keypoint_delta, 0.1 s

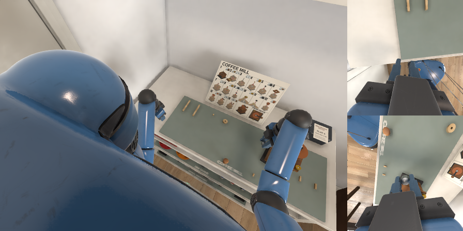R 446 677 278, -1 100 1, 6 -1 100, 24. L -73 709 451, 19 97 18, 68 0 -73, 25. Base. Camera 882, 0 84 54, 100 0 0

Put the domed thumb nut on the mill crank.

R552470488512502511500500500 L500500500 B500500500
